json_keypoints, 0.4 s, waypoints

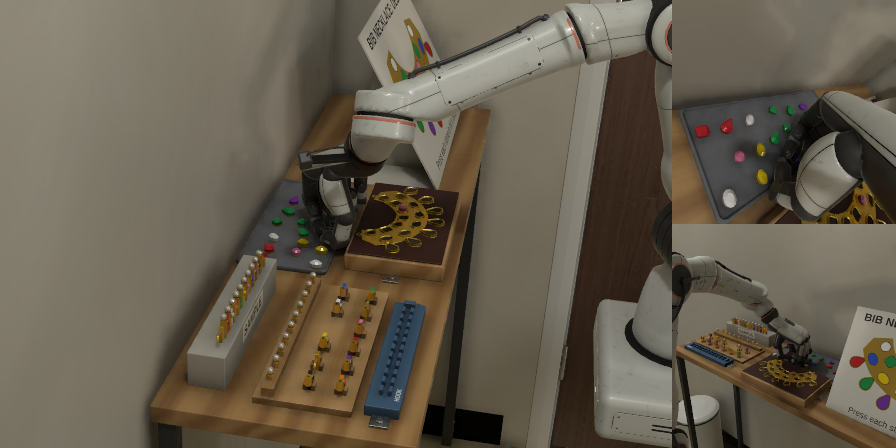R 625 53 855, 0 -1 -100, 58 -82 0, 0, tips 24 51 154, 26 80 156, 9 62 99, -14 57 89, -30 56 80. Base. Camera 338 1573 1685, 16 -87 -46, -98 -19 4
{"arm": {"points": [625.2, 53.9, 974.9, 619.1, 61.3, 854.8, 630.7, 45.0, 854.9], "thumb": [24.4, 51.2, 153.8], "index": [25.9, 79.9, 155.9], "middle": [9.3, 62.3, 99.3], "ring": [-14.0, 57.2, 88.7], "little": [-29.8, 56.0, 80.1]}, "base": [0.0, 0.0, 0.000]}

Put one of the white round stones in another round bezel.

{"arm": {"points": [622.9, 50.9, 992.6, 616.9, 58.4, 872.5, 628.6, 42.1, 872.6], "thumb": [24.5, 53.7, 153.1], "index": [26.0, 77.6, 155.2], "middle": [9.3, 62.3, 95.3], "ring": [-13.9, 59.4, 84.2], "little": [-29.9, 57.6, 75.7]}, "base": [0.2, 0.0, 0.000]}
